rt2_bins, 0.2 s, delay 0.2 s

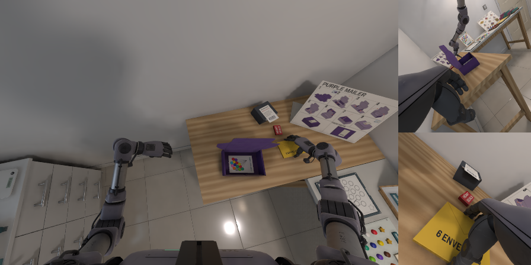R 442 -600 12, 4 1 -100, 97 24 4, 96, tips 16 -15 121, 26 103 125, 5 103 125, -16 103 122, -38 96 106. L 363 191 121, 1 -26 -96, -3 96 -26, 42, tips 15 -19 125, 23 -75 126, 5 -75 125, -13 -75 122, -34 -76 109. Base. Head 0 69. Camera 216 0 856, 36 0 -93, 0 -100 0

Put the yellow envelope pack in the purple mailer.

0 128 128 131 128 128 128 19 128 128 128 128 128 128 128 128 128 128 128 128 128 128 128 128 128 128 128 128 128 144 128 128 128 128 128 128 128 128 128 128 128 128 128 128 128 128 128 128 128 128
